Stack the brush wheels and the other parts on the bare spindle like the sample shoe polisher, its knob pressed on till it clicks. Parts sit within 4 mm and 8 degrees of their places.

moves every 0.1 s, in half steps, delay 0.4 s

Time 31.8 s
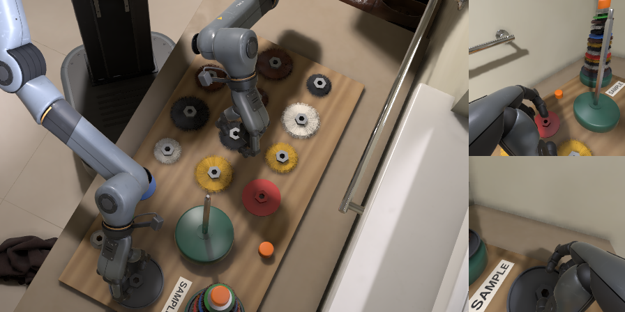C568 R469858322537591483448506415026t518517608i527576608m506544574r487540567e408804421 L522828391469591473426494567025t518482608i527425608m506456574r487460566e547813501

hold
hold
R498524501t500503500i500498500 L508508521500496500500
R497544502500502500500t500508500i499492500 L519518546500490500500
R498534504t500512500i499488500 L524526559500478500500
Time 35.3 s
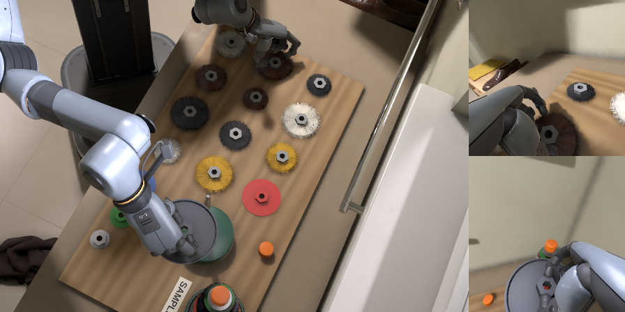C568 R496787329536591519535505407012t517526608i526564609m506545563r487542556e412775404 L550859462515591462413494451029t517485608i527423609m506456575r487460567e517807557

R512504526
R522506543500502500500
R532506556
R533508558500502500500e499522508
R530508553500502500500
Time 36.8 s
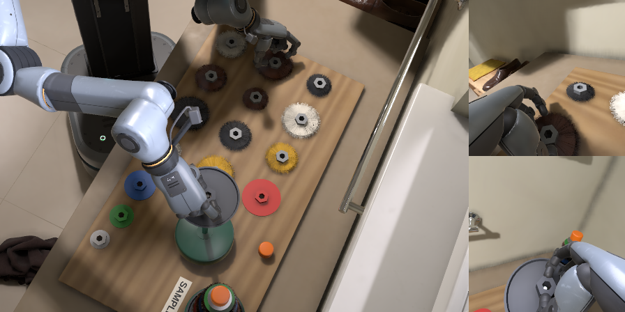C568 R506794347536591518533506406012t517526608i526564609m506545563r486543556e411785408 L550859462515591462413494451029t517485608i527423609m506456575r487460567e517807557

R499586498
R499594498
R499598498500502500500
R500598497
R502598499e499522518
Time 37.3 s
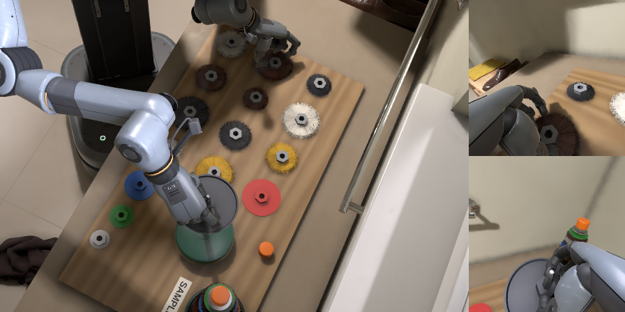C568 R506807347536591519533506406012t517526608i526564609m506545563r486543556e410790410 L550859462515591462413494451029t517485608i527423609m506456575r487460567e517807557

R502596499
R500592497
R502584499e501506504
R500566500e498500497
R499544498
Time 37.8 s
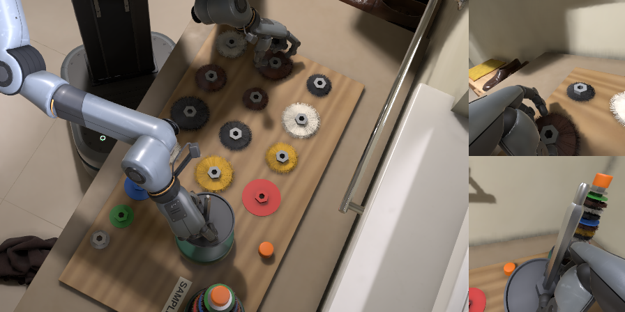C568 R506834347536591518533506406012t517525608i525564609m506545563r486543556e409798416 L550859462515591462413494451029t517485608i527423609m506456575r487460567e517807557

R500522500
R500506500
R500500500
hold
Rt501504498i500493497 L500502500t500497500i500502501
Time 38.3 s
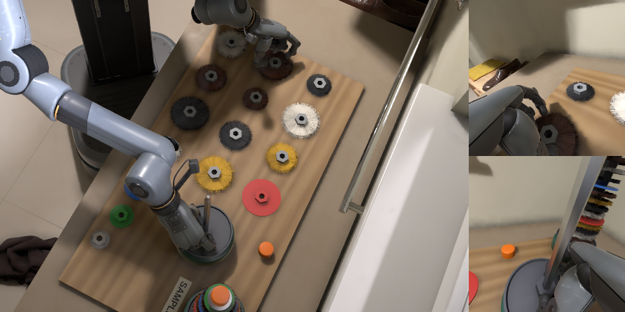C568 R506852347536591518533506406012t518525608i525564609m506545563r486543556e410800418 L550859462515591462413494451029t517485608i527423609m506456575r487460567e517807557

R500502500t500501499i500498499 L500514500t500492500i499508501
R500504500t500499500i500501500 L497526500t500488499i499512500
Rt500498500i500501500 L497520500t500489500i499512500
Rt500498500i500502500 L500508500i499512500
Rt500497500i500502500 Lt500495500i500500499
R497498500t500494501i501507500m500500502r500499502 Lt500505499i500502498r500500499
R482488493500498500500t500490501i501512499m500499506r500499505 L498504501500500500500t501502498i500505496m500500497r500500497
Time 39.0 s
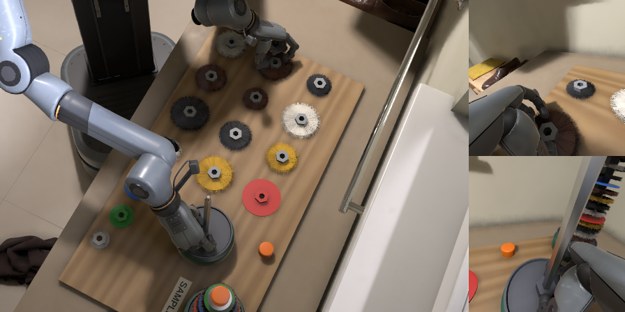C568 R506853347537591518533506406013t517525608i526565609m506545563r486543556e411801418 L549862462515591462413494451019t517478608i526429609m506456575r487460567e517808556

R462476489500496500500t500493500m500500506r500499505 Lt500500498i499508496
R446472501500494500500t500497499i500506500m500500506r500499505 Li499506498m500500497r500500497
R439476518500490500500m500500506r500499505 L498498497t500494499i499507498m500500497r500500497
R449484548500486500500r500499504 L501484484m500500497r500500497
R466490575502484499500m500499504r500499503 L504468469t500498500i500505499m500500497r500500497e514516475
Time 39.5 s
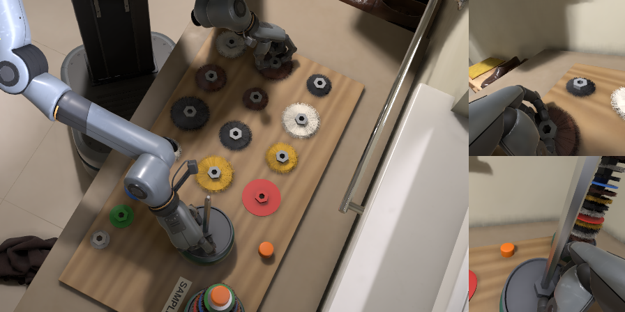C568 R505852347536591518533506406024t517518609i526572609m506545565r487542558e409801418 L550863462515591462413494451014t518476607i526435608m506456574r487460566e517808556

R481496592502482499500r500499502 L510462443500502500500t500500499i500504499m500500497r500500497e522532449
R492500599501482502500 L514462419m500500497e524546422
R501504602501482502500 L515466406500504500500m500500497r500499498e525548406
R507506602502482499500e468514524 L514472402500504500500e524542402
R510506603502482499500e475514524 L514474402500506500500e523532400
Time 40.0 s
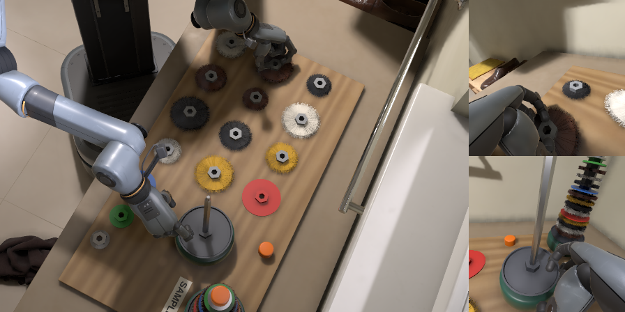C568 R491846356535591522542505410029t517515608i527578609m506544574r487541565e391805421 L550859459515591462413494451012t517474608i526436609m506456569r487460561e518810553

R511508602501480502500 L512474403500506500500e523524400
R513510600501480502500 L511476402500508500500t501498499i500504498r500499500e522516403
R514510599500482500500 L510476403500508500500t501499500i500503499e519508406
R514514599500482500500 L508472404498510501500i500504499e517500410
R513520598503482500500 L505470404498514501500t500498499i500504498r500499499e518494414
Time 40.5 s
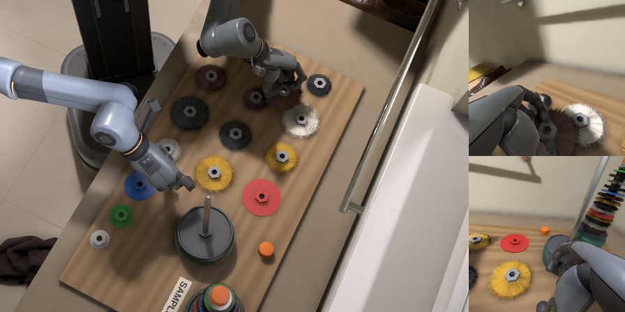C568 R491847384531591527557505418029t517515608i527578609m506543575r487540567e381810429 L554851434514591462411495455013t517476607i525436609m506456565r487459558e525821529

R512530593502484499500 L500466407499518498500t500497499i500505498m500499499e518488421
R512542586500486500500 L497460412499522498500t500496498i499506497e517484430
R508546561500490500500 L489454426498528501500t501495498m500499498r500500499e519482446
R504544532500494500500 L483448440498532501500i500508496
R502526513 L476448461500534500500
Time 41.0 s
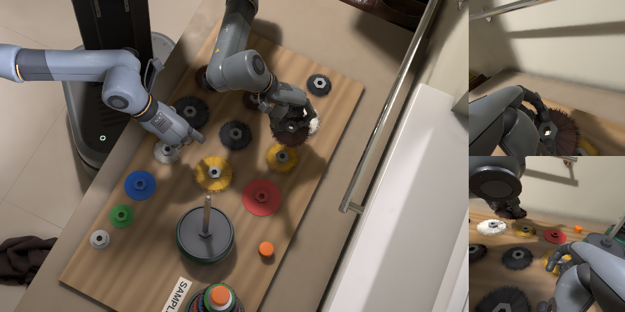C568 R495850412525591532570506429029t517515608i527578609m506543575r487540567e378815436 L556844407510591461407494463013t517476608i525436609m506456565r487458558e530823502

R501508504 L471448474500536500500t500498498i499506497
L471448484497536500500t500500499i500504498
L470448490497534500500m500500501r500500501
L469448486500534500500m500501502
L470446477500536500500e520482480
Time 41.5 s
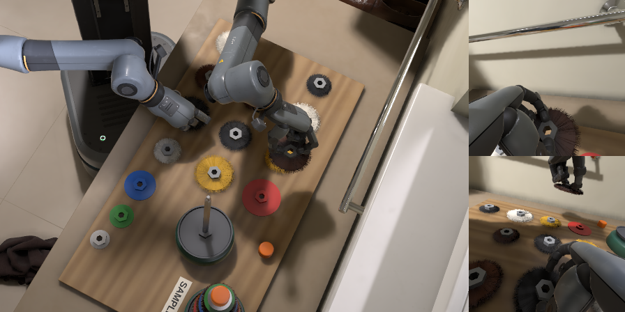C568 R497861426522591534576505435029t517515608i527578609m506543575r487540567e379818442 L552831388499592460401495489013t517474608i526436609m506455563r486457557e535818488

L471444464500536500500e520478467
L471442452500534500500e514474452
L473440440500534500500e510468440
L472438436500534503500r500501501e508462437
L468436441498534501500t501498499i500505499r500501500
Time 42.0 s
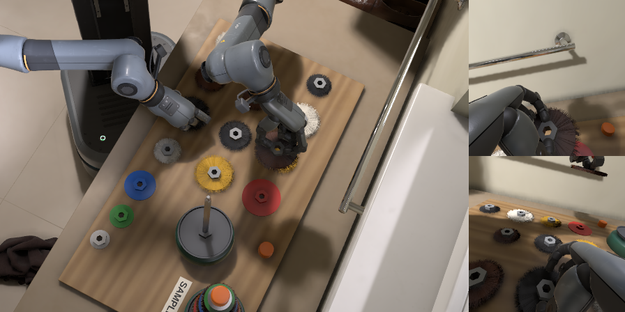C568 R496861426522591534576505435029t517515608i527578609m506543575r487540567e379818442 L543817383486591462403495523013t517475608i525436609m506456565r486457558e539815486

L465436446498534501500t501497498i500505498m500499499r500500499
L462436449500532500500t501496498i500506497
L457436450500530500500t500496498i499507497
L457446460498522501500t500495498i499508496m500500499
L464462472498510501500
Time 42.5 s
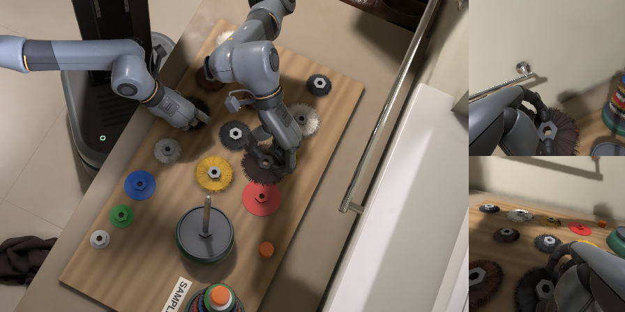C568 R497861426522591534576505435029t517515608i527578609m506543575r487540567e379818442 L535801368474591469415495553013t517475608i525436609m506456565r487458558e542806470

L479480488t501497498i500507497
Lt501500499i500505498
Li500504498m500500501
Lr500500501
hold
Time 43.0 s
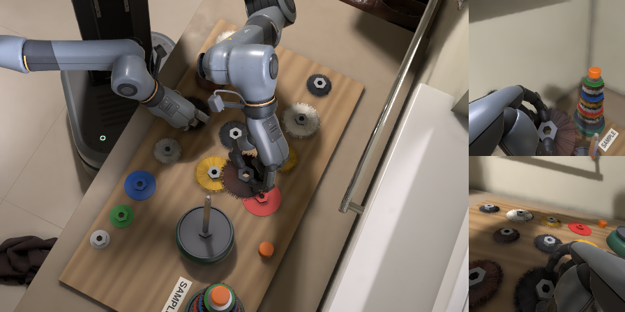C568 R496861426522591534576506435029t517515608i527578609m506543575r487540567e379818442 L524786356468591475430494571013t517474608i526436609m506455564r486458557e540796456

Lt500499499m500500501
L491500494500502500500
L474504485
L454508475
L438512467
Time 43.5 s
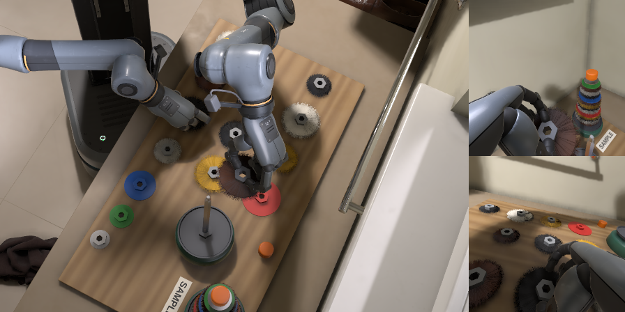C568 R497861426522591534576506435029t517515608i527578609m506543575r487540567e379818442 L523785356468591475430494571013t517475608i525436609m506455565r487458558e539795455

L439514468
L459516478
L480518490
L493520498
L498522501e506506508
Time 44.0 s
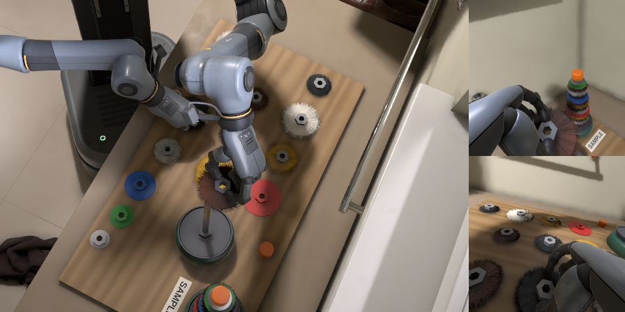C568 R496861426522591534576506435029t517515608i527578609m506543575r487540567e379818442 L512787350467591476430494571013t517475607i525436609m506455565r487458558e534794451

L500522500
L500524500
L500528500
L500544500
L502572499
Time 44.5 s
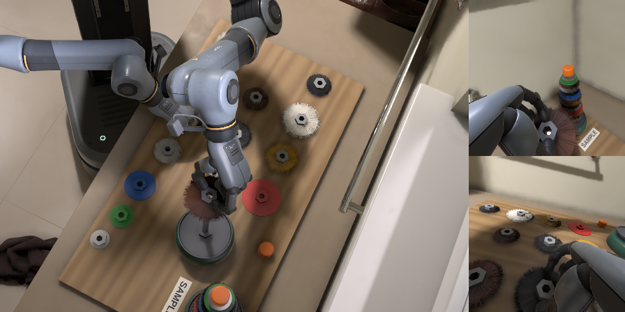C568 R497861426522591534576505435029t517515608i527578609m506543575r487540567e379818442 L508793348467591475430494571013t517475607i525436609m506455565r487458558e532795450

L502594499
L502604499
L504606499i500503499
L504606499e499526528
L503604498i500503499e498522524
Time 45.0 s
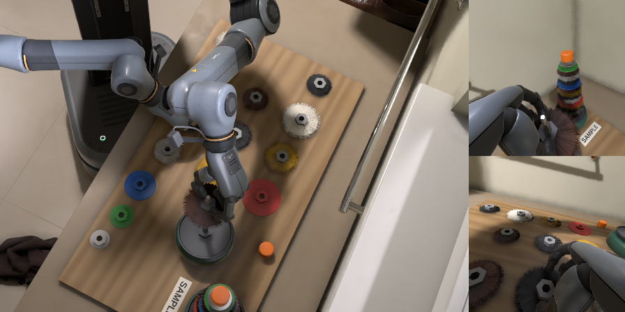C568 R496861426522591534576505435029t517515608i527578609m506543575r487540567e379818442 L507807348467591476430494571013t517475607i525436609m506455565r487458558e532800454

L504600499t500497499i500504499e493520520
L503586500t500496498i500504498m500500499r500500499
L504562499t500495498i500505498
L504538499i500506497
Li499507497m500500499
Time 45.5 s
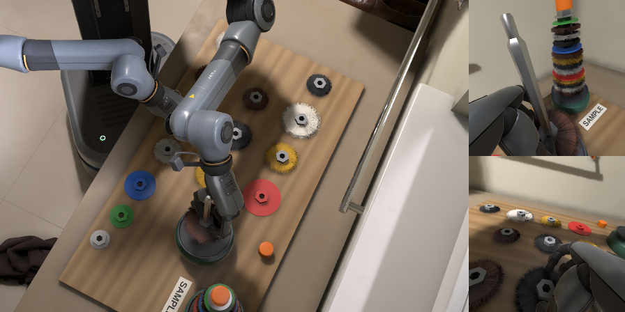C568 R496861426523591534576505435029t517515608i527578609m506543575r487540567e379818442 L507835348467591476431494572014t517476608i525437609m506455565r487458558e530808462

hold
hold
L504502499t500497499i500505498
L504504499t500499499i500502499
Lt500501500i500499500
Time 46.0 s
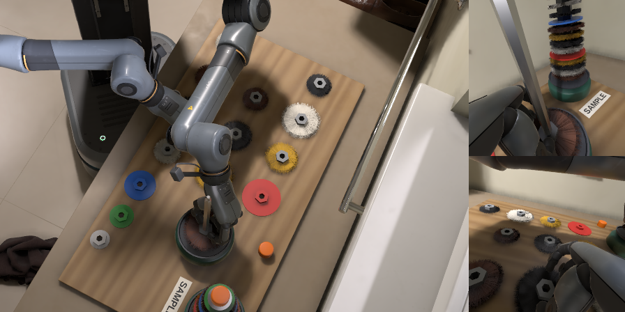C568 R496861426523591534576505435029t517515608i527578609m506543575r487540567e379818442 L507847348467591475431494572013t517475608i525437609m506455564r486458557e528811465

Lt500502500i500498500
Li500498500
L504500499t499503500i500497500
L517492512t499506501i501493500m500500502r500501501
L533482530500496500500t499512502i501488500m500501506r500501505
L548476551500494500500t500509501m500502507r500502506
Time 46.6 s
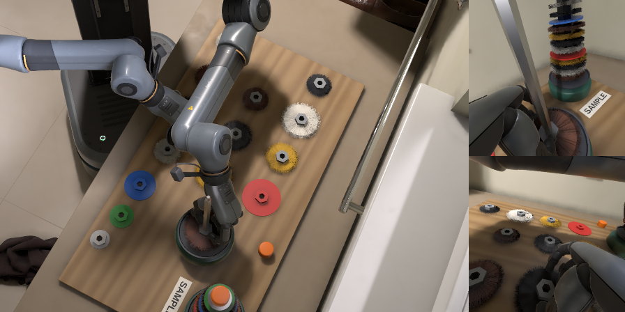C568 R496861426522591534576505435029t517515608i527578609m506543575r487540567e379818442 L508848348467591475431494572015t518477608i526435610m506455564r486458557e528811465

L559478568500492500500t500503499m500501507r500502506e541512562
L562482576500490500500t500498498i500498499m500500505r500501505e541512572
L560490580500488500500m500499504e534512575
L560496580502488499500
L558500581502488499500r500500501
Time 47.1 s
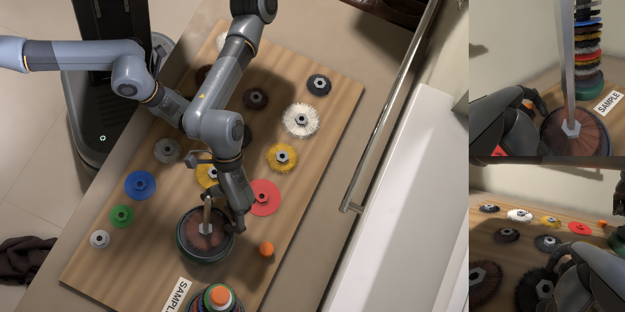C568 R497861426522591534576506435029t517515608i527578609m506543575r487540567e379818442 L516844356468591474428494569031t517488610i527423610m506457570r487459562e532813471

L558506581500488500500r500500501
L558510581500488500500
L557512582500488500500e515494584
L556510581500488500500e512488583
L556510581500488500500e507486582
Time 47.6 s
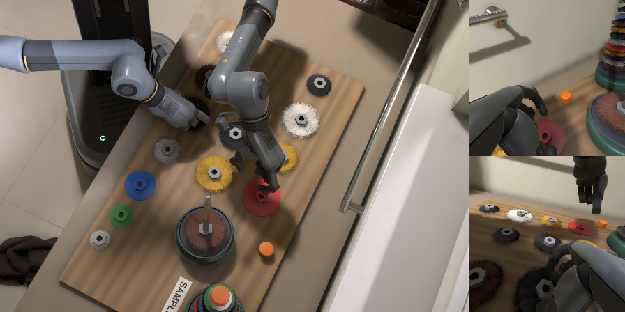C568 R496861426522591534576506435029t517515608i527578609m506543575r487540567e379818442 L533843378472591471421495561029t517485608i527422609m506456574r487460566e541816493

L558512581503488500500
L557518580503488500500
L556524578500488500500
L552534576500488500500
L547542570500488500500
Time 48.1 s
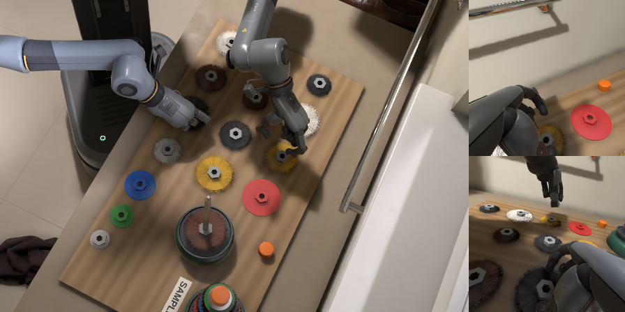C568 R496861426522591534576505435029t517515608i527578609m506543575r487540567e379818442 L549846401475591467414495551029t517485608i527422609m506456574r487460567e544814516

L534546549e486490541
L519544526502496499500e490496520
L507526510e494500505
L501510502
hold
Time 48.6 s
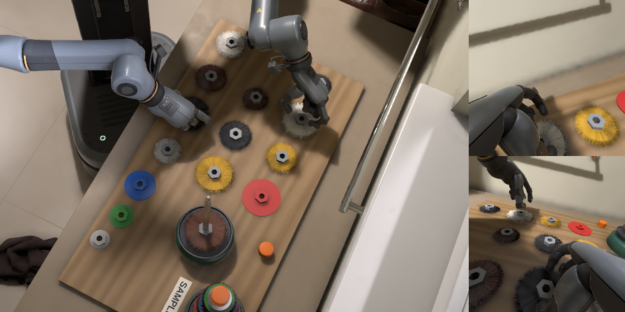C568 R496861426522591534576505435029t517515608i527578609m506543575r487540567e379818442 L563854421478591465409494541029t517485608i527422609m506456574r487460567e541810536

hold
L500514503t500497500i500503500
L501528504t500492500i499508500
L500522503t500488500i499512500
L498510501t500489500i499512500
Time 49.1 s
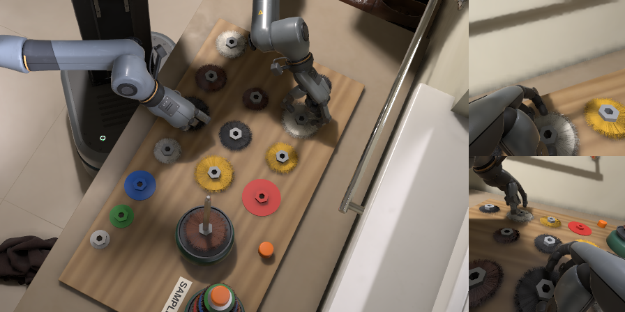C568 R496861426522591534576505435029t517515608i527578609m506543575r487540567e379818442 L565859423479591466409494540029t517485608i527422609m506456574r487460567e539809539

Li499512500
Lt500495500i500499500
L500504500500500500500t500506499i500502498
Lt501503499i500504497m500500498r500500498
Lt500501498i499508496m500500497r500500497
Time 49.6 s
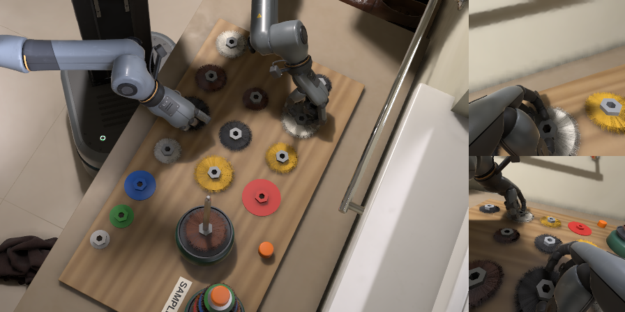C568 R496861426522591534576505435029t517515608i527578609m506543575r487540567e379818442 L565863423479591465409494541013t517474608i526433609m506456574r487460567e538810539

L497498500t500497499
L496476495t500494499i499508498m500500497r500500497
L494450485500502500500t500496500i499507499m500500497r500500497
L485430464500506500500t500499499i499505499m500500497e530492477
L475422444500508500500i500504498m500500497r500500497e536496455
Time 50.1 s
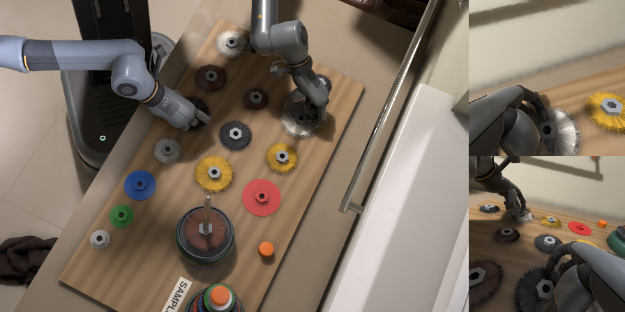C568 R497861426522591534576506435029t517515608i527578609m506543575r487540567e379818442 L565863423479591465409494540014t518476607i526436608m506456572r487460564e538810539

L470426430500510500500m500500497e536502438
L468432424500510500500t501499499m500500497r500499498
L467434422500510500500
L467434422500512500500r500499499
L467436422500512500500t500498499i499505498m500500499r500499499
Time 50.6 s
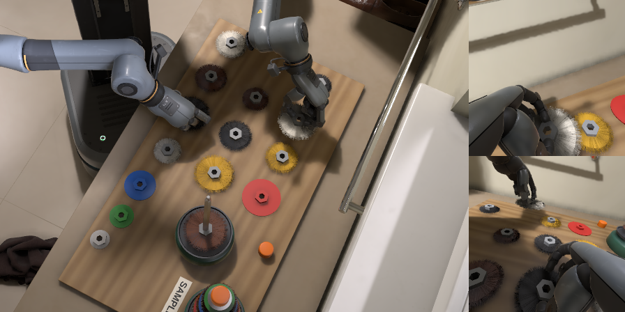C568 R497861426522591534576505435029t517515608i527578609m506543575r487540567e379818442 L561847414477591466411494544013t517476607i525436609m506456568r487460560e543809533

L467434422500510500500t500497499i499506498r500499498
L465434424498510501500t500499500i500504499
L464436422498512501500r500499500
L464436422500512500500e508474407
L467436422500510500500t501499499r500500501
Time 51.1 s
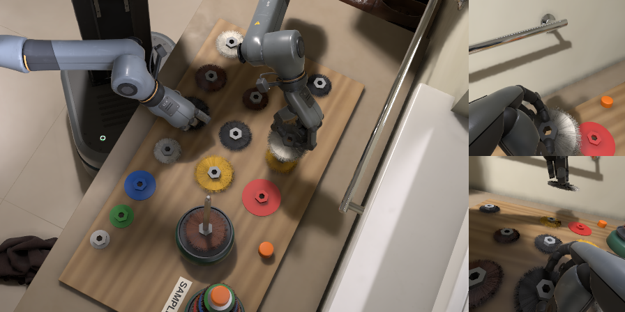C568 R497861426522591534576505435029t517515608i527578609m506543575r487540567e379818442 L551830393474591469416494553013t517476607i525436609m506456565r487458558e550810510

L470436423498510501500i500504498
L465436424498510501500
L462434426499510498500t500498499
L456434428499510498500i499505497r500500499
L450434433500510500500t500497498i499506497m500499499
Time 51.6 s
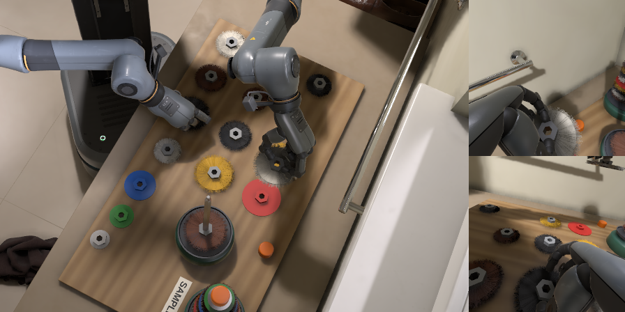C568 R497861426522591534576505435029t517515608i527578609m506543575r487540567e379818442 L542812371471591472422494562013t517476608i525437609m506456565r487458558e552805484

L444436442498510501500t501496498i500507497
L448446461498508501500t501495498i499508497r500499499
L457460480t501496498i500507497m500500499
L477478492t500499499i499505498
L492492499t500500499m500501500
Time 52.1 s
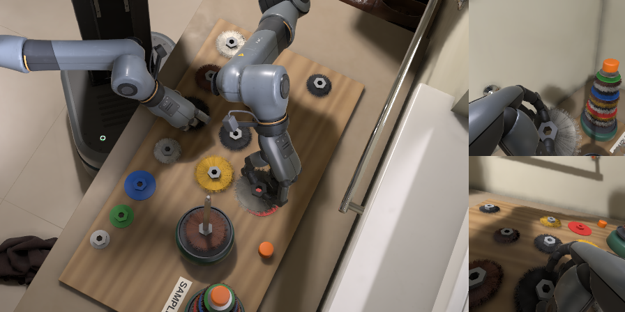C568 R497861426522591534576506435029t517515608i527578609m506543575r487540567e379818442 L530794351468591475428494569013t517475608i525437609m506455565r487458557e547794460

Lm500500501r500501501
Li500504498m500500502
hold
hold
L501500502
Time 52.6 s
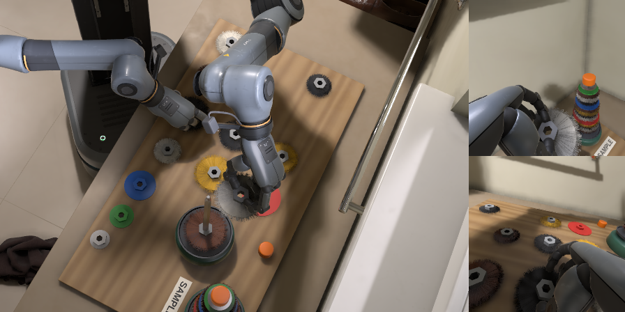C568 R496861426522591534576505435029t517515608i527578609m506543575r487540567e379818442 L522787347467591475430494571013t517475608i525436609m506455564r486457557e542788452

hold
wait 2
L484500502
L465502504
L445504504e488502491
L437506502500502500500
